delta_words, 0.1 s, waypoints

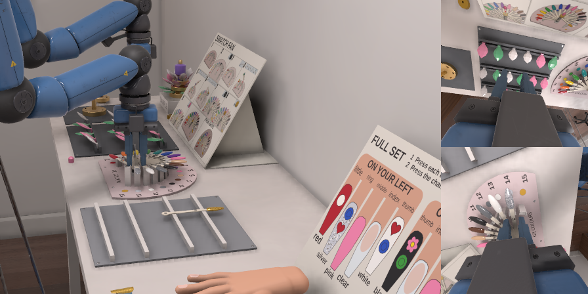R -183 538 1576, 0 100 -1, -99 0 -17, 20. L -214 460 1962, 1 100 0, 27 0 -96, 31. Base. Camera 594, 0 31 95, 100 -1 0

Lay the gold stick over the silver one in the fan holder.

R right 1 up 36 near 1 tipaway 0 L right 1 up 1 B500500500
